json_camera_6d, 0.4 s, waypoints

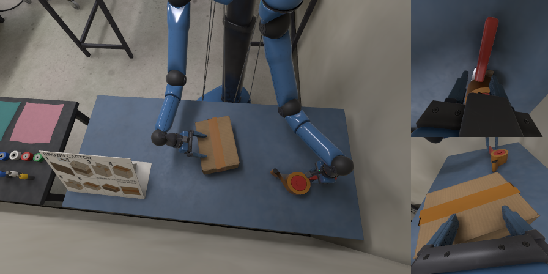R -9 44 992, 88 18 44, -2 94 -34, 94. L 527 189 965, 5 36 93, 0 93 -36, 48. Base. Camera 1067, -6 -34 -94
{"right": {"position": [-0.009, 0.044, 0.992], "rotation": [0.479, -0.290, -0.829, -0.025, 0.939, -0.343], "gripper": 0.094}, "left": {"position": [0.527, 0.189, 0.965], "rotation": [0.999, -0.019, -0.050, 0.000, 0.932, -0.362], "gripper": 0.048}, "base": [0.000, 0.000, 0.000]}

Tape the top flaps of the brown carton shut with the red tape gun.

{"right": {"position": [-0.008, 0.047, 1.000], "rotation": [0.490, -0.281, -0.825, -0.026, 0.942, -0.336], "gripper": 0.094}, "left": {"position": [0.516, 0.177, 0.948], "rotation": [0.999, 0.025, -0.030, -0.037, 0.869, -0.493], "gripper": 0.063}, "base": [0.000, 0.000, 0.000]}
